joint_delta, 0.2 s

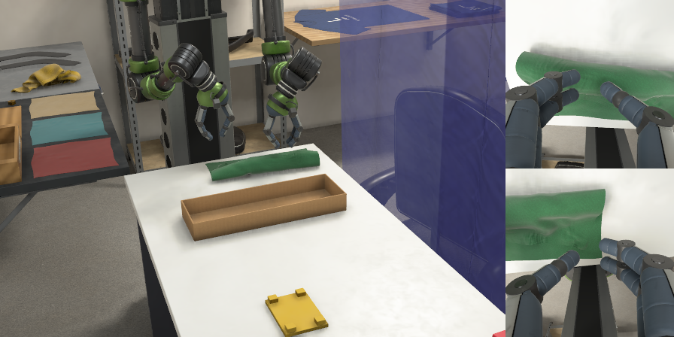R joints -7 -8 130 40 -105 122, 385 -116 914, 0 0 -100, -14 -99 0, 22, tips 0 -20 145, 12 19 147, -12 19 147. L joints -13 8 106 41 -106 109, 476 60 881, 0 1 -100, -15 -99 -1, 23, tips 0 21 146, 12 -19 147, -12 -19 146. Torso joints 626. Base. Camera 2053 -730 1604, -83 36 -42, 42 91 -5

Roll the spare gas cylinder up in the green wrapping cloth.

R500500500500500500501t500500500i500500500m500500500 L457529455490540519499t500500500i500500500m500500500 B500500500
